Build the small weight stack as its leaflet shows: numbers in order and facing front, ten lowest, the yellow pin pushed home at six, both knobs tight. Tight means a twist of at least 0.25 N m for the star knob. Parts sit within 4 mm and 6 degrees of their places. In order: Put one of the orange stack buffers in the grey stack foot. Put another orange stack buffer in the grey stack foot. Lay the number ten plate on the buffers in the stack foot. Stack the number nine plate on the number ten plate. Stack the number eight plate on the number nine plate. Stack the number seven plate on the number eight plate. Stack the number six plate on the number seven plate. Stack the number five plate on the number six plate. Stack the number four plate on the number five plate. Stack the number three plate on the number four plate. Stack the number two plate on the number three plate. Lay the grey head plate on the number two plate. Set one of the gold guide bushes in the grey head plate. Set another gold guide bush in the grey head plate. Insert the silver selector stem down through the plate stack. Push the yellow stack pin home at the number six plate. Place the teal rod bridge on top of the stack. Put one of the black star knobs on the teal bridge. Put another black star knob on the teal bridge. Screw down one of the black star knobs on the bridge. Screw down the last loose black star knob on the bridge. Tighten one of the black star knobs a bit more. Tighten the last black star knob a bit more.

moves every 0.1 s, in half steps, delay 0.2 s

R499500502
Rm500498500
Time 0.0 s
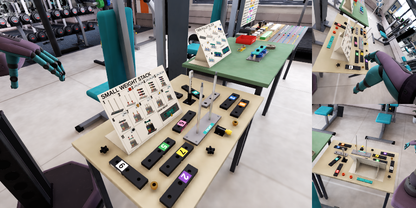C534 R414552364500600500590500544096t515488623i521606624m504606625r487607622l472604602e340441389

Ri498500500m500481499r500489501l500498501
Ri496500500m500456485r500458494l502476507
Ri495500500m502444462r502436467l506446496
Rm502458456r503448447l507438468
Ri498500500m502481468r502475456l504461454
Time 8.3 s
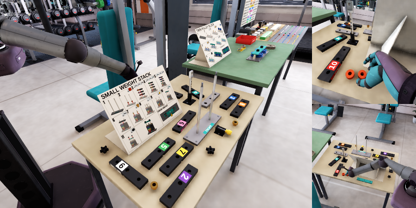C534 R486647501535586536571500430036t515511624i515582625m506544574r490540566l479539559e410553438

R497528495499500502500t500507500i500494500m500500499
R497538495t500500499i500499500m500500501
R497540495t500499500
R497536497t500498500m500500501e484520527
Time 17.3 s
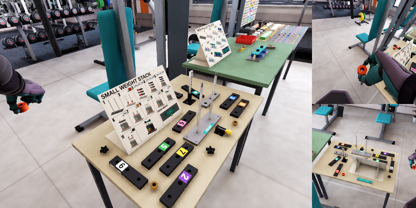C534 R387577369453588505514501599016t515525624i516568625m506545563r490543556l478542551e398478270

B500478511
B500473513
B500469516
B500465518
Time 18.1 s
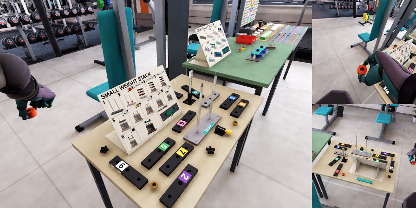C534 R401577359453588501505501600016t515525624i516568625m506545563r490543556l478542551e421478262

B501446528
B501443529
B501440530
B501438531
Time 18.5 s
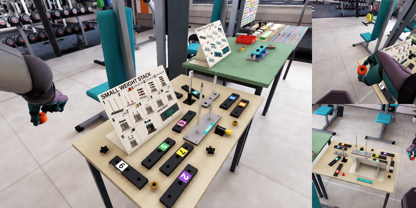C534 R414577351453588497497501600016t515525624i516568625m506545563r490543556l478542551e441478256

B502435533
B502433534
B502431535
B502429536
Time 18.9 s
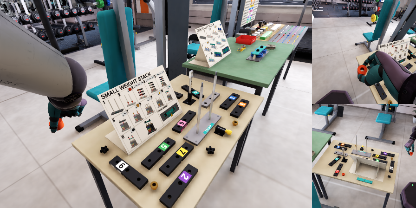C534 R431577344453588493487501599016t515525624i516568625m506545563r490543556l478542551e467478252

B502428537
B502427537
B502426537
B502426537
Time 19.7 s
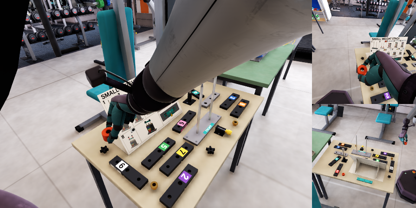C534 R471577333456588483466501594016t515525624i516568625m506545563r490543556l478542551e527478251

B502428536
B502430536
B501431535
B501433534
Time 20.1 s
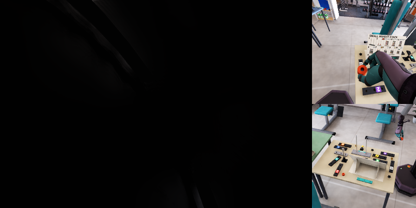C534 R492577331458588478456501590016t516525624i516568625m506545563r490543556l478542551e556478256

B501435533
B502438532
B502440530
B501443528
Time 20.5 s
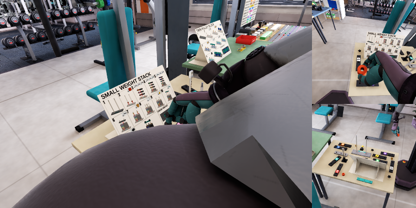C534 R508577331460588474448501585016t516525624i516568625m506545563r490543556l478542551e575478260

B501447527
B501450526
B501454524
B500457522
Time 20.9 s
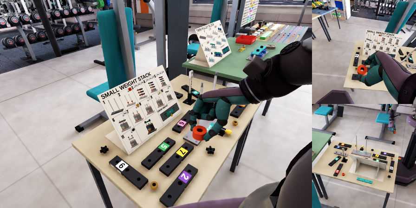C534 R526577332462588471440501580016t516525624i516568625m506545563r490543556l478542551e602478270

B500461519
B500465517
B500470515
B500474514
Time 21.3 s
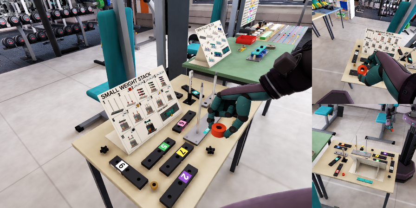C534 R537577334464588469436501576016t516525624i516568625m506545563r490543556l478542551e617478276

B500478511
B500483509
B500488506
B500493504
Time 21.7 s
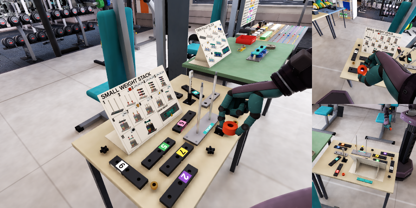C534 R543577336465588467433501574016t516525624i516568625m506545563r490543556l478542551e625478280

B500496502
B503496502
B507492505
B512487510
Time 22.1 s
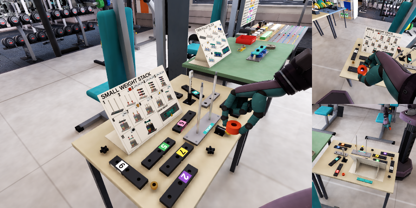C534 R544577336466588467432501573016t516525624i516568625m506545563r490543556l478542551e627478282

B517480514
B522475518
B527470521
B531465525
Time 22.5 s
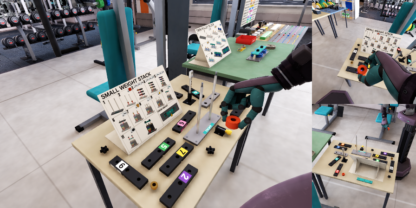C534 R547577343467588466429501571016t516525624i516568625m506545563r490543556l478542551e631478293

B535460528
B539457531
B542454533
B544452535
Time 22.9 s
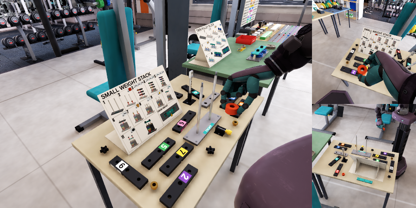C534 R551577360470588463424501565016t516525624i516568625m506545563r490543556l478542551e640478316

B546449536
Rt500516496 B548447538
B549446539
B550446539
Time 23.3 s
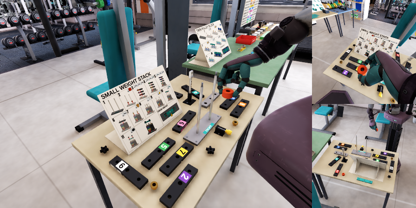C534 R555577383474588460417501556016t516525624i516568625m506545563r490543556l478542551e648478349

B549447539
B548447538
B547448537
B546450536
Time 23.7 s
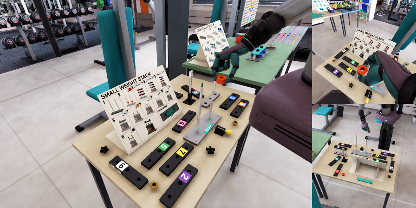C534 R556577408479588457411501546016t515525624i516568625m506545563r490543556l478542551e652478384

B543453534
B540456532
B536460529
B533464526
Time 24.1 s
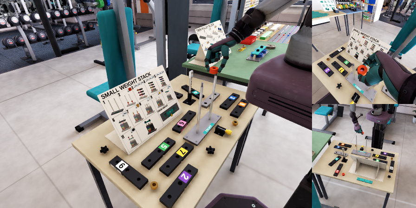C534 R555577430483588455407501537016t515525624i516568625m506545563r490543556l478542551e653478416

B528468523
B524472520
B519478516
B515483512
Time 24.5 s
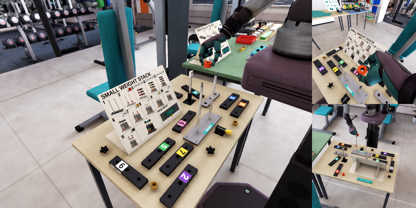C534 R552577444486588454405501530016t515525624i516568625m506545563r490543556l478542551e651478438

B509489507
B504495503
hold
hold
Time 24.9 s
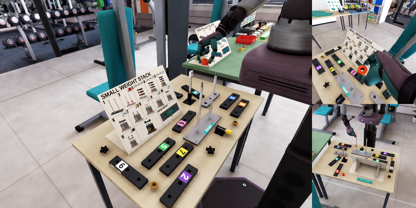C534 R552577450488588454404501528016t515525624i516568625m506545563r490543556l478542551e650478445

hold
hold
hold
hold
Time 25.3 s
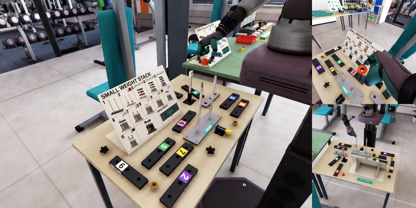C534 R552577449487588454404501528016t515525624i516568625m506545563r490543556l478542551e650478445

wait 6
R499500498t502516496
hold
hold
hold
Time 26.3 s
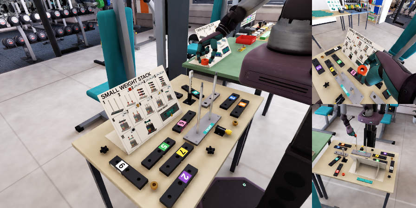C534 R551577449487588454404501528016t516525624i516568625m506545563r490543556l478542551e650478445

R506500493
R512500489500502500500
R523502484502504501500
R533502478
R541504472502506499500
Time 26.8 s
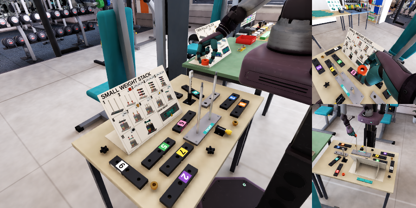C534 R552577448487588454404501529016t516525624i516568625m506545563r490543556l478542551e652478444

R544504471502506499500
R542506470501506498500
R537510473501506498500
R528518481
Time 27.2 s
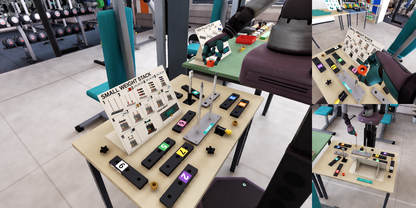C534 R559578444486589456405501532016t516525624i516568625m506545563r490543556l478542551e657476437

R518524487
R510530493
R504532495
R501534498
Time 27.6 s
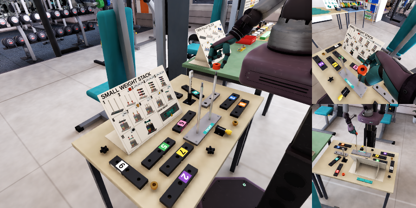C534 R564581441486589456406502534016t516525624i516568625m506545563r490543556l478542551e660478436

R500534500
R500536500
R498542499
R499562498
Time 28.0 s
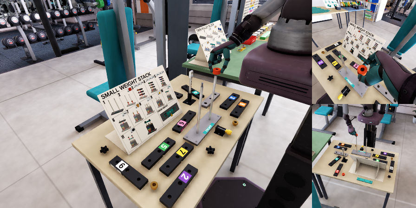C534 R564587441486589456406502534016t516525624i516568625m506545563r490543556l478542551e660482439

R501582498
R501602498
R501614498
R499620498
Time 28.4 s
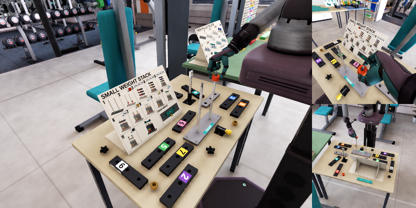C534 R564598441486589456406502534016t516525624i516568625m506545563r490543556l478542551e660493446

R501622498
R501622498
R501622498
R499622498
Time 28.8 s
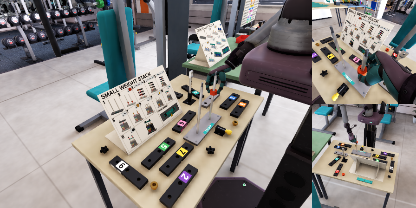C534 R564616441485589456406501534016t516525624i516568625m506545563r490543556l478542551e659508451

R499620498
R501614498
R501602498
R501580498
